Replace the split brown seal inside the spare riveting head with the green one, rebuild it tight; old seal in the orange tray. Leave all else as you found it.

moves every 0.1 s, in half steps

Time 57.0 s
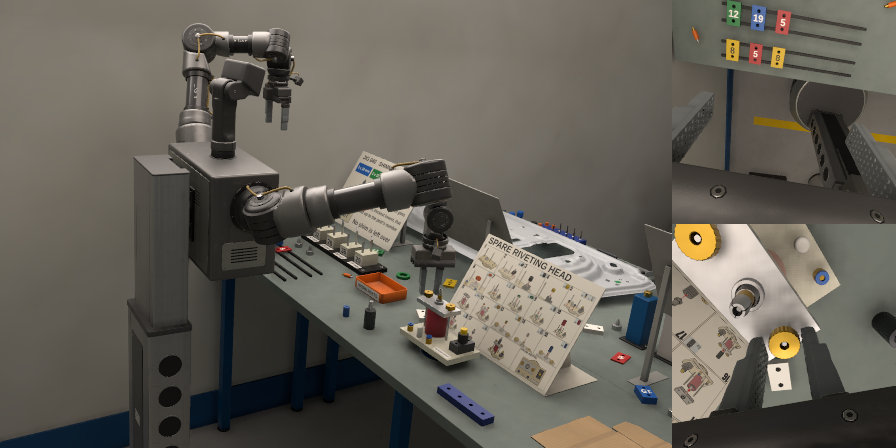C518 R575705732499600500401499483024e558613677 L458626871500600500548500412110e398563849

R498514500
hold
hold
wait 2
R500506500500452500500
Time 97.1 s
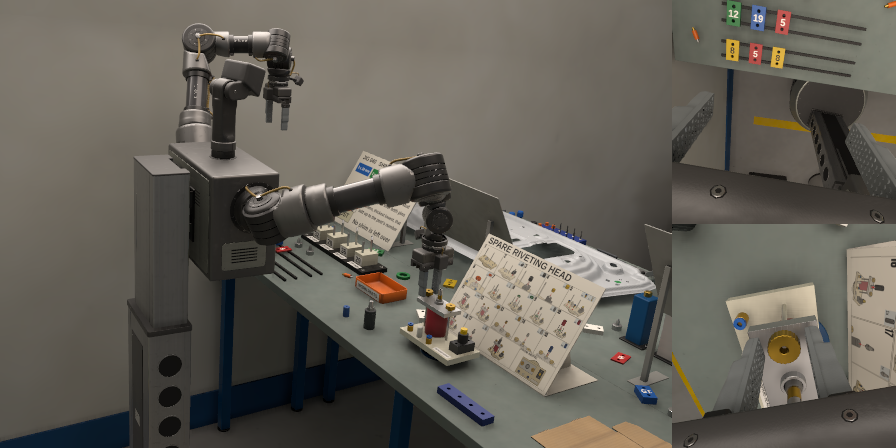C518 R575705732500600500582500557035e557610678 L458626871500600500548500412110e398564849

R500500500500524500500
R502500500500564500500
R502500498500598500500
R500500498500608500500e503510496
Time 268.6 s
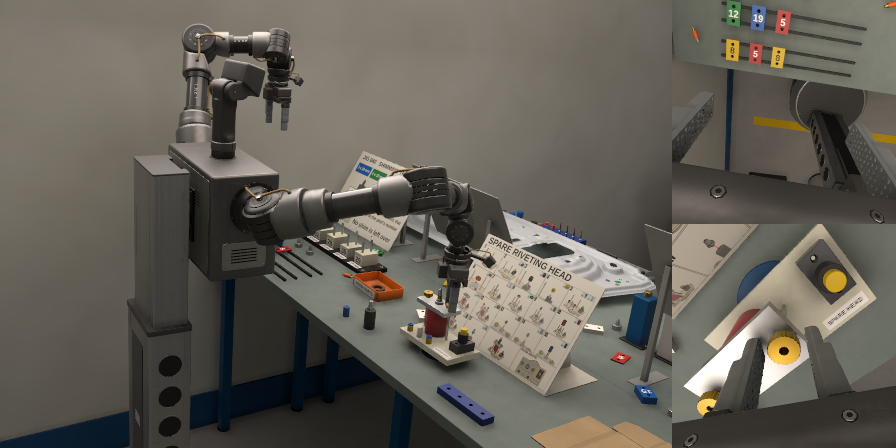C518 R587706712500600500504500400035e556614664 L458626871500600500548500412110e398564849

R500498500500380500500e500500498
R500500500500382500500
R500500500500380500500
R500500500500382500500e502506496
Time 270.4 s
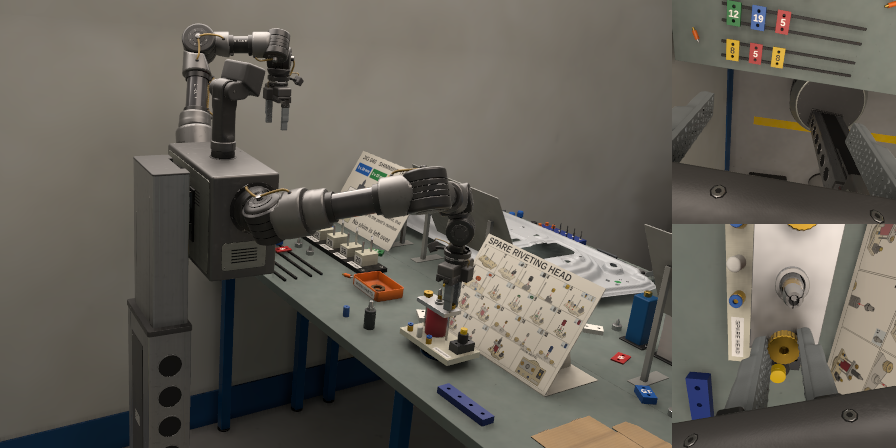C518 R587705712500600500564500577023e556614664 L458626871500600500548500412110e398564849

R500500500500594500500
R500500500500616500500
R500500500500618500500
R500500500500622500500
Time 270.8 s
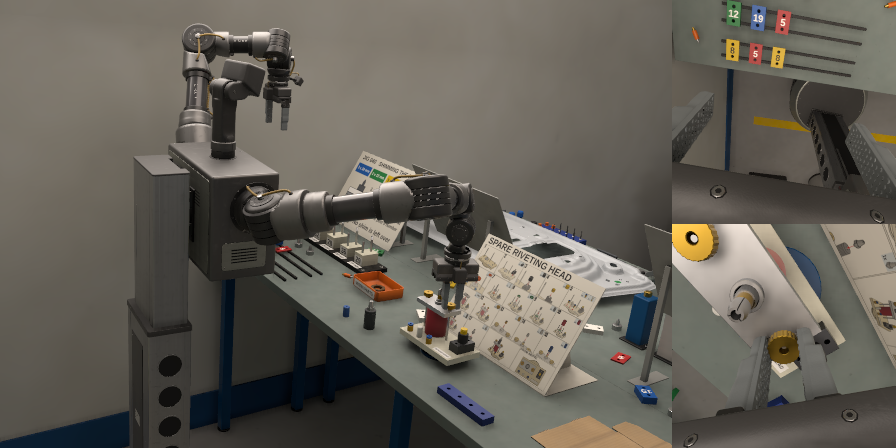C518 R587705712500600500599500517023e557617663 L458626871500600500548500412110e398564849

R500500500500620500500e502510496
R500500500500620500500e498494500
R500500500500618500500
R500500500500620500500e500502498
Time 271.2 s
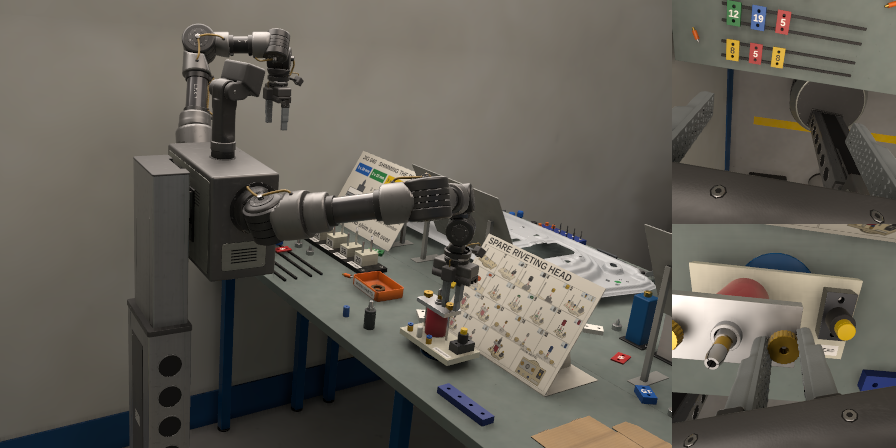C518 R587705712500600500571500429023e557618663 L458626871500600500548500412110e398564849

R500500500500620500500e500498502
R500500500500620500500
R500500500500620500500e502506500
R500500500500620500500e498494500
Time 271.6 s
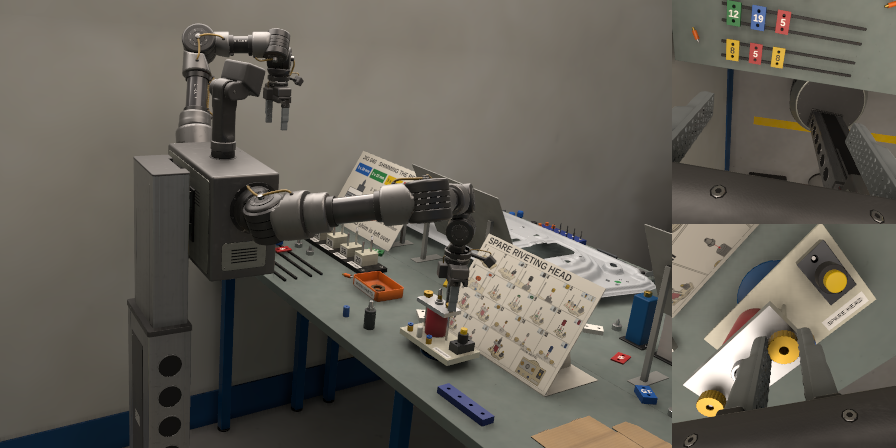C518 R587705712500600500505500400023e558619662 L458626871500600500548500412110e398564849

R500500500500620500500
R500500500500618500500e500502498
R500500500500620500500e500498502
R500500500500618500500e500498502
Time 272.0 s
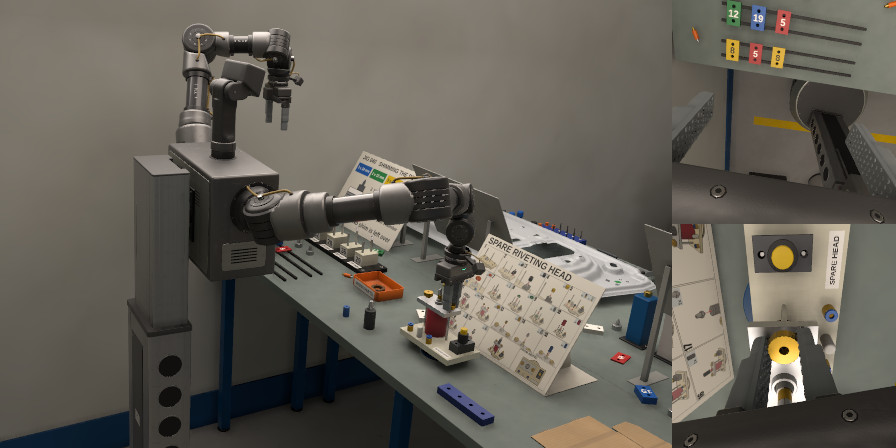C518 R587706712500600500421500438023e557618662 L458626871500600500548500412110e398564849

R500500500500620500500
R500500500500620500500e500498502
R500500500500620500500
R500500500500618500500e500500500
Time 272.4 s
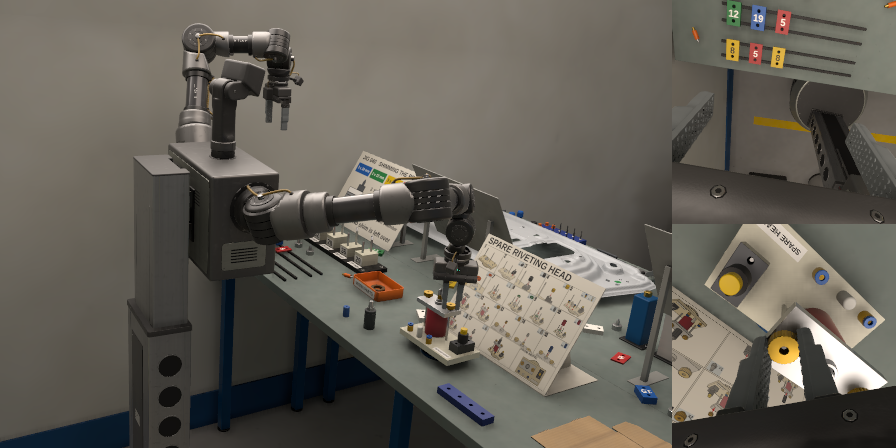C518 R587706712500600500400500508023e558619662 L458626871500600500548500412110e398564849

R500500500500618500500e498494502
R500500500500620500500
R500500500500620500500e502508498
R500500500500620500500e502506500
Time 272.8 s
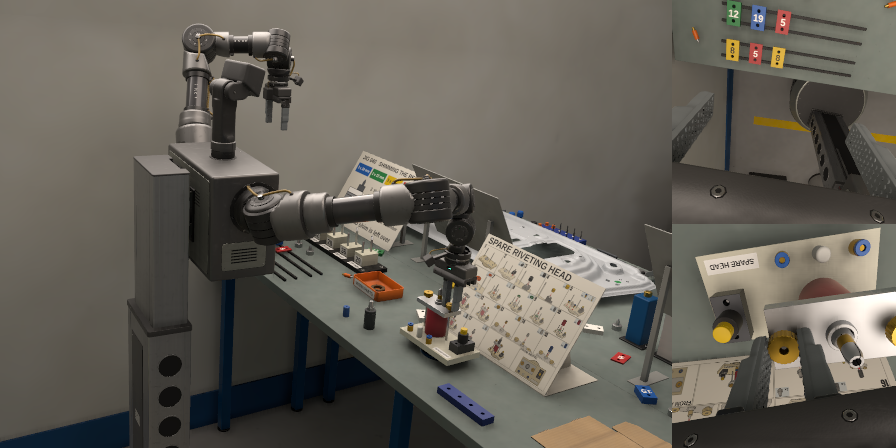C518 R587706712500600500439500580023e558619662 L458626871500600500548500412110e398564849

R500500500500612500512e498492500
R500500500500574500500
hold
hold
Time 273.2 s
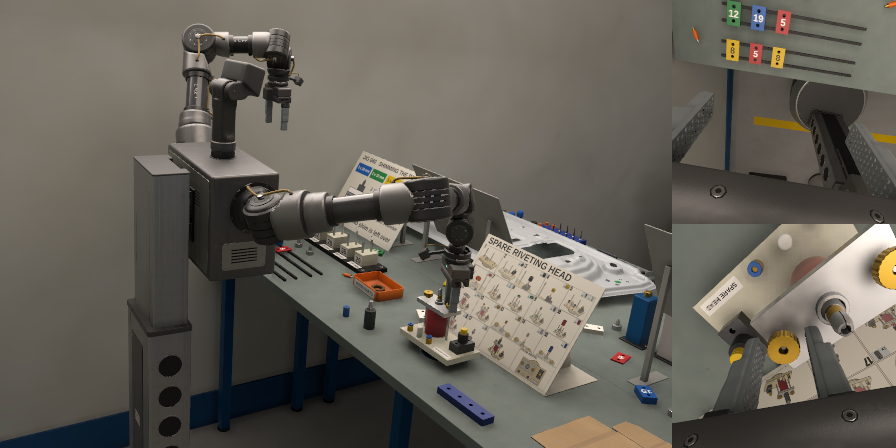C518 R587706712500600500489500599035e557618662 L458626871500600500548500412110e398564849

R500500500500492500500
R500500500500454500500
R500500500500410500500
R500500500500386500500e497484504
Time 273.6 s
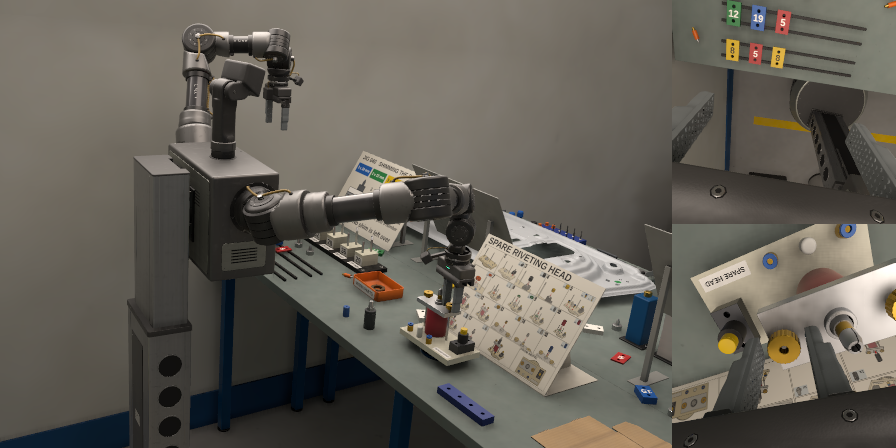C518 R587706712500600500449500586035e557618663 L458626871500600500548500412110e398564849

R498500500500380500500
R498500500500380500500e495478507
R500498500500380500500
R500498500500382500500e498494500
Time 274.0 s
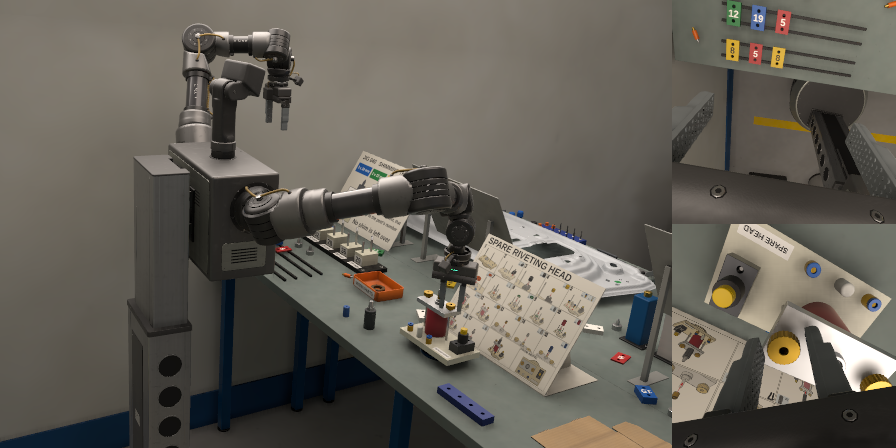C518 R587706712500600500402500519035e556614664 L458626871500600500548500412110e398564849

R500500500500382500500
R500502500500382500500
R500500500500380500500e500502498
R500500500500380498500
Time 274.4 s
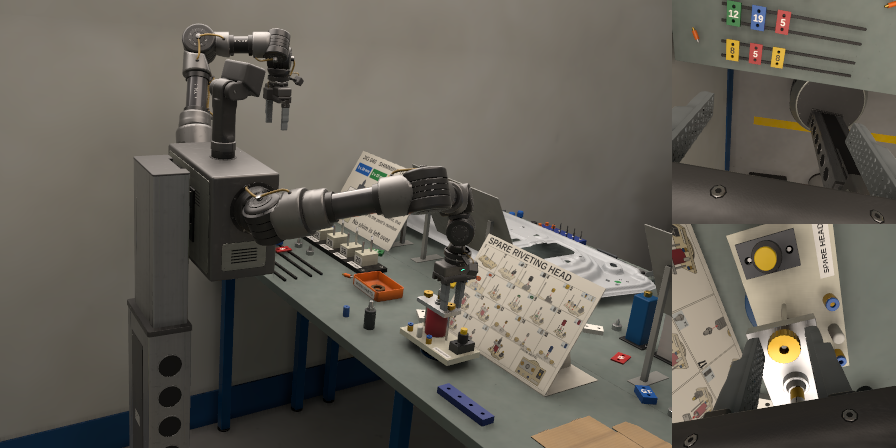C518 R587706712500600500420500440035e556614664 L458626871500600500548500412110e398564849

R500500498500380498500e502506496
R500498500500380500500
R500500500500382500500
R500500500500380500500e500502500
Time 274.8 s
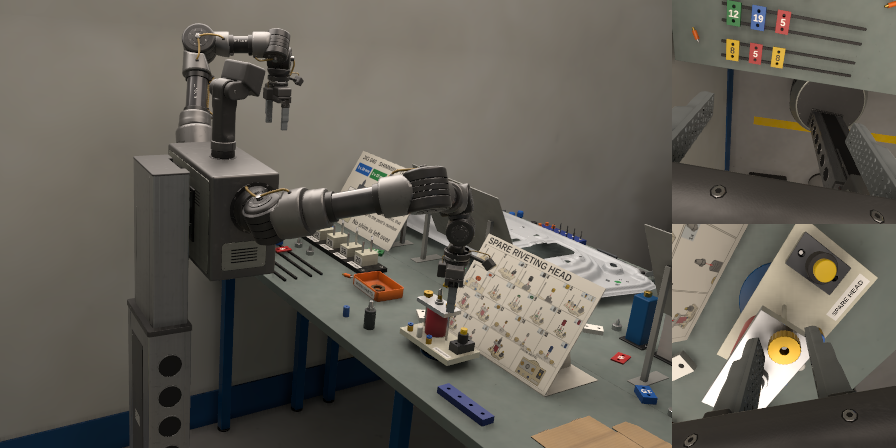C518 R587706712500600500482500402035e556614664 L458626871500600500548500412110e398564849

R500500500500380500500
R500500500500382500500e500502496
R500498500500380500500e500500498
R498500498500380500500
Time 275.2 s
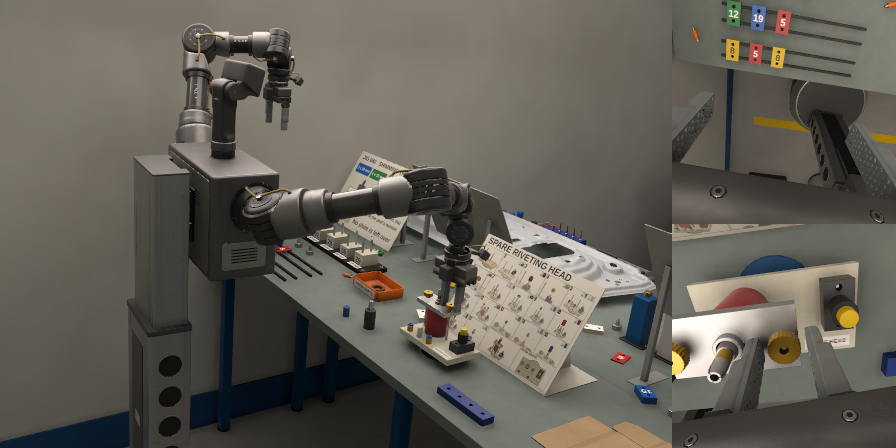C518 R587706712500600500570500428035e556614664 L458626871500600500548500412110e398564849

R500500500500380500500e500500500
R500498502500382500500
R500500500500380500500
R500500500500380500500e502506496
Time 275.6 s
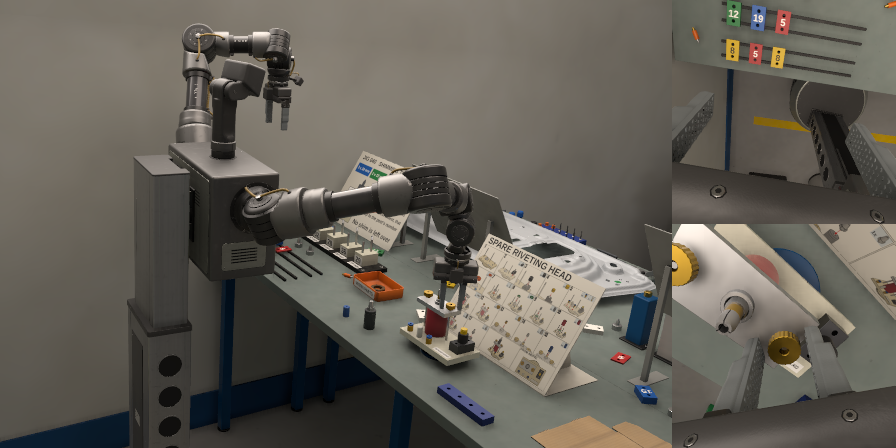C518 R587706712500600500600500505035e556613664 L458626871500600500548500412110e398564849

R500500500500380500500
R500500498500380500500
R500500500500388500483
R500500500500428500500
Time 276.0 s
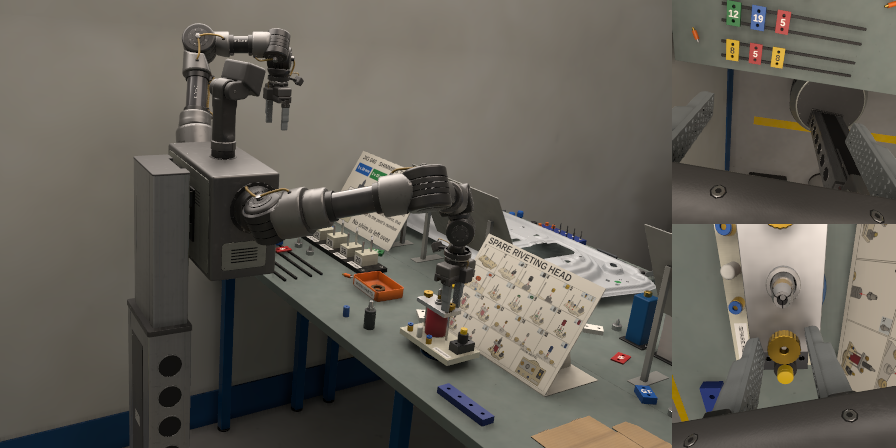C518 R587706712500600500566500575031e556613664 L458626871500600500548500412110e398564849

R500500500500470500500
hold
hold
hold
R500500500500548500500
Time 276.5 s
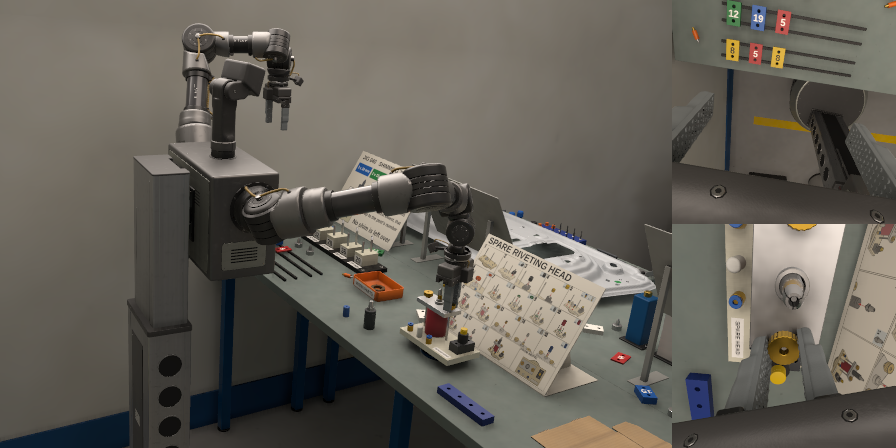C518 R587706712500600500562500579023e556612665 L458626871500600500548500412110e398564849

R500500500500594500500
R500500500500618500500
R500500500500620500500
R500500500500618500500e502510496
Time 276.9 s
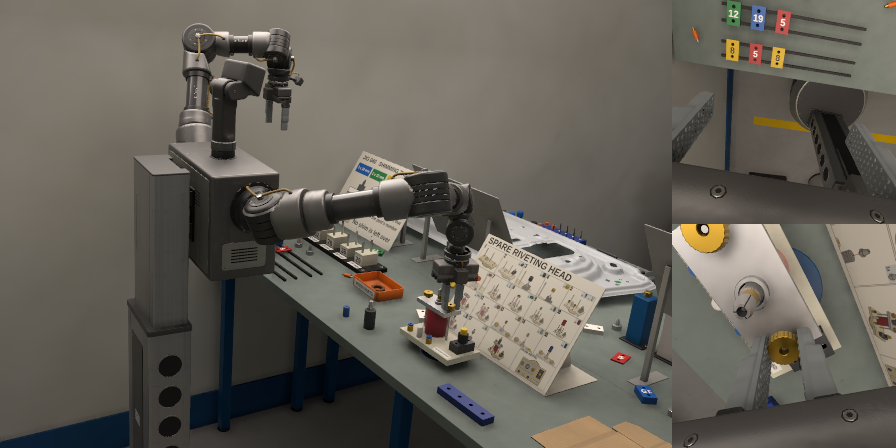C518 R587706712500600500599500516023e557616663 L458626871500600500548500412110e398564849

R500500500500618500500
R500500500500618500500
R500500500500620500500
R500500500500618500500e500500500
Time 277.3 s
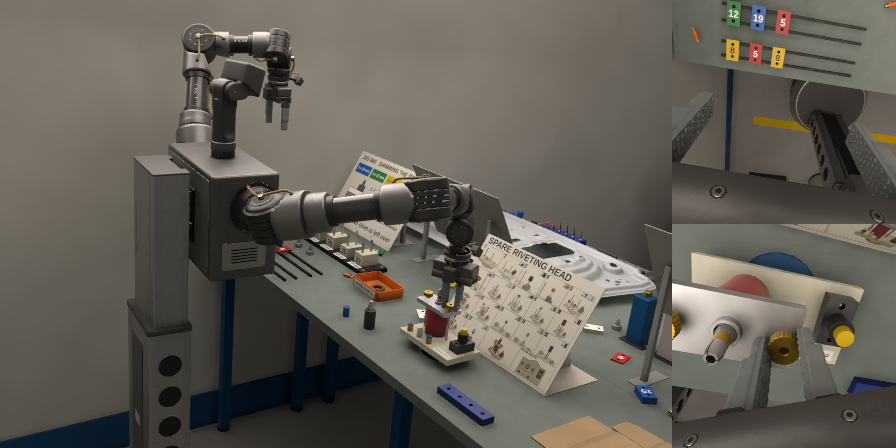C518 R587706712500600500578500437023e558619662 L458626871500600500548500412110e398564849

R500500500500618500500
R500500500500618500500e500502498
R500500500500620500500e498494498
R500500500500620500500
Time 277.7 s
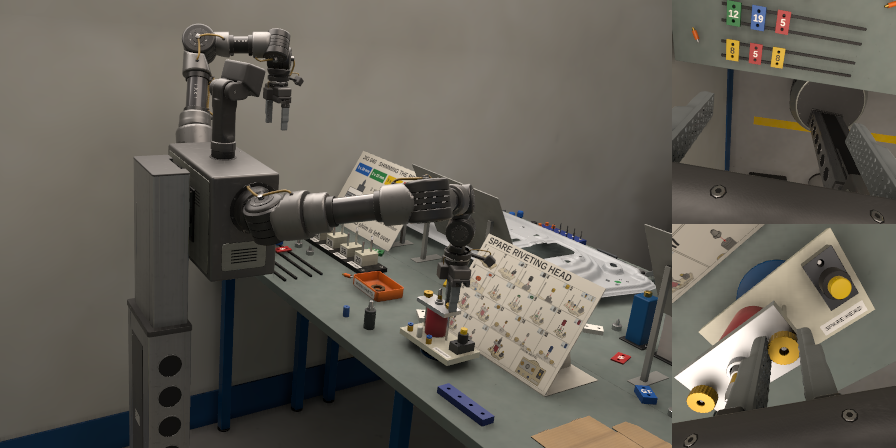C518 R587706712500600500504500400023e557618662 L458626871500600500548500412110e398564849

R500500500500618500500e500502496
R500500500500620500500e500498502
R500500500500620500500
R500500500500618500500e500502498
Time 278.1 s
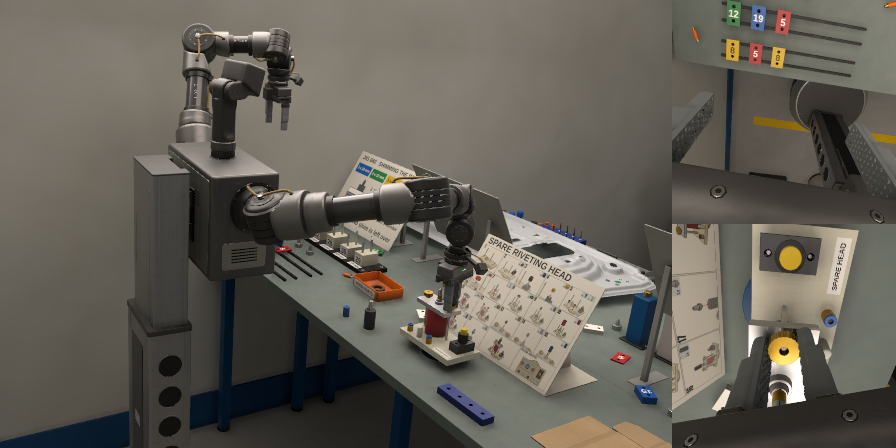C518 R587706712500600500429500430023e558619662 L458626871500600500548500412110e398564849

R500500500500618500500e498494500
R500500500500620500500
R500500500500620500500e502506498
R500500502500620500500e500498500
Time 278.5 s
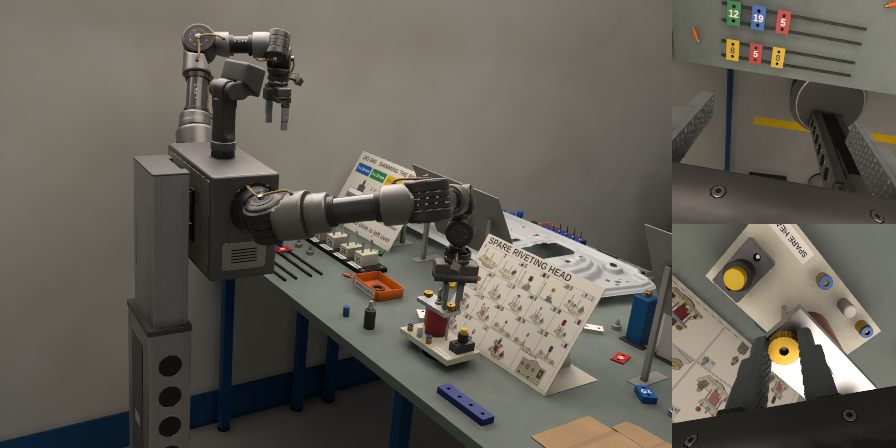C518 R587706712500600500400500507023e558619662 L458626871500600500548500412110e398564849

R500500500500618500500e498494500
R500500500500620500500
R500500500500620500500e500500500
R500500500500620500500e500498500
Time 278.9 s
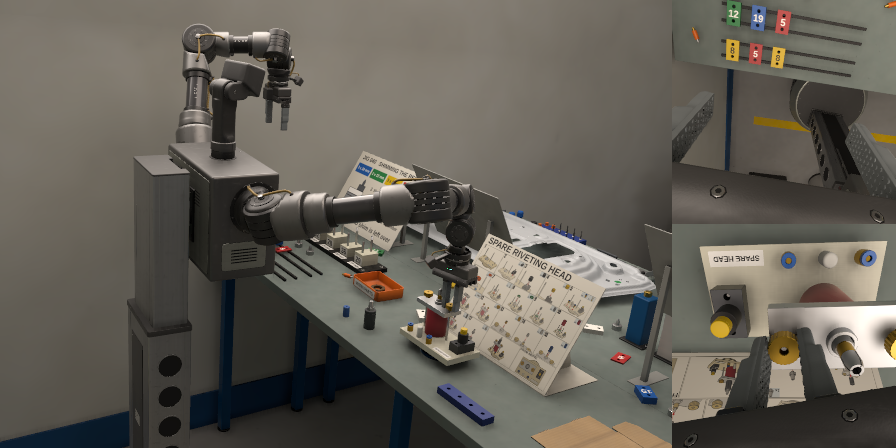C518 R587706712500600500439500579023e558619662 L458626871500600500548500412110e398564849

R500500500500612500512
R500500500500572500500
R500500500500528500500
R500500500500506500500
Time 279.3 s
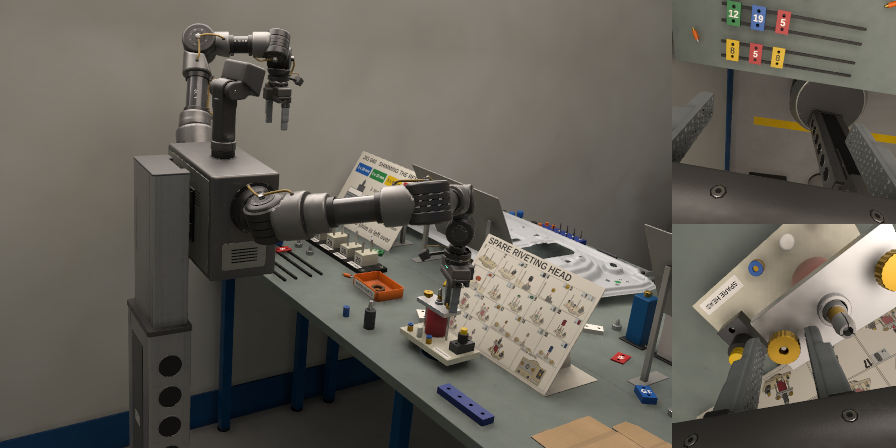C518 R587706712500600500487500599035e558620662 L458626871500600500548500412110e398564849

R500500500500494500500
R500500500500452500500e496486500
R500500500500408500500
R498498500500386500500
